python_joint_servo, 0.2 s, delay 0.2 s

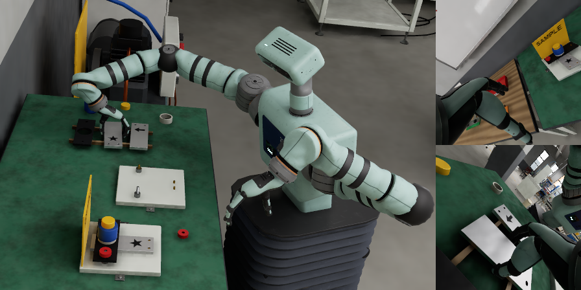R joints 93 74 -96 64 -108 136 -29, 483 -441 23, 0 0 -100, -96 28 0, 54, tips 13 7 105, 18 73 106, 3 74 106. L joints 106 115 -62 114 131 -95 57, 438 399 292, 0 0 -100, -100 0 0, 81, tips 13 10 103, 18 -89 104, 3 -90 105. Torso joints 173. Base. Camera 1063 1372 1121, -41 -76 -50, -91 40 13
right.servo_j([1.617, 1.288, -1.682, 1.113, -1.893, 2.378, -0.508])
right.gripper.move(0.054)
right.move_thumb(0.013, 0.007, 0.105)
right.move_index(0.018, 0.073, 0.106)
right.move_middle(0.003, 0.074, 0.106)
left.servo_j([1.849, 2.014, -1.079, 1.983, 2.286, -1.653, 0.988])
left.gripper.move(0.081)
left.move_thumb(0.013, 0.010, 0.103)
left.move_index(0.018, -0.089, 0.104)
left.move_middle(0.003, -0.090, 0.105)
torso.move(0.173)
base.move(0.000, 0.000, 0.000)

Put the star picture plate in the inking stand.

right.servo_j([1.658, 1.308, -1.698, 1.135, -1.905, 2.413, -0.532])
right.gripper.move(0.038)
right.move_thumb(0.014, 0.024, 0.104)
right.move_index(0.017, 0.062, 0.105)
right.move_middle(0.003, 0.066, 0.105)
left.servo_j([1.849, 2.019, -1.079, 1.985, 2.288, -1.651, 0.985])
